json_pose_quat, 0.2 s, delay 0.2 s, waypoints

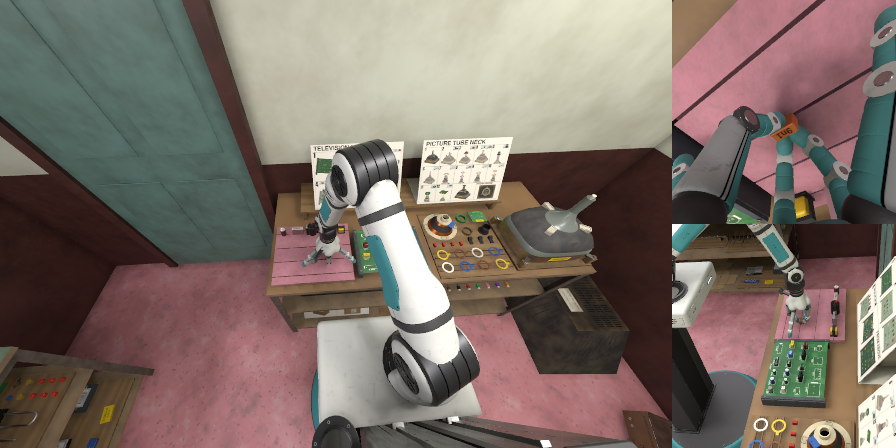R 505 177 35, 0 0 -100, 100 1 0, 8, tips 0 -11 146, 106 -35 135, 7 11 146, -6 10 146, -107 -35 134. Base. Camera 17 182 909, 61 -5 -79, -8 -100 0
{"arm": {"position": [0.505, 0.177, 0.035], "rotation": [0.001, 0.704, 0.710, 0.001], "gripper": 0.008, "thumb": [0.000, -0.011, 0.146], "index": [0.106, -0.035, 0.135], "middle": [0.007, 0.011, 0.146], "ring": [-0.006, 0.010, 0.146], "little": [-0.107, -0.035, 0.134]}, "base": [0.000, 0.000, 0.000]}

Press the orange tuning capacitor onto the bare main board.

{"arm": {"position": [0.506, 0.174, 0.053], "rotation": [0.000, 0.710, 0.705, -0.001], "gripper": 0.005, "thumb": [0.000, 0.012, 0.129], "index": [0.098, -0.032, 0.142], "middle": [-0.004, -0.007, 0.132], "ring": [0.006, -0.009, 0.131], "little": [-0.098, -0.032, 0.140]}}
